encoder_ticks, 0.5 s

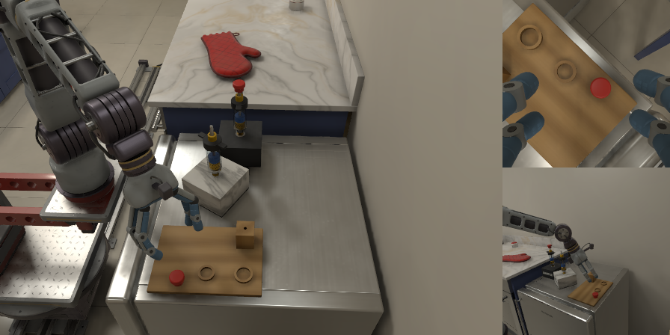R joints 45 5 108 0 42 89, 706 -386 141, 31 -30 -90, -70 -71 0, 74, tips 19 -45 147, 18 45 147, -18 45 146, -18 -45 147. Torso joints 222. Base. Camera 872 -805 746, -3 71 -70, 100 4 0
2561,2099,3272,2051,2529,3066,74,19,-45,147,18,45,147,-18,45,146,-18,-45,147,222,0,0,2048

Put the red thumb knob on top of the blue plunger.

2586,2141,3323,2051,2434,3063,74,19,-45,147,18,45,147,-18,45,146,-18,-45,146,222,0,0,2048
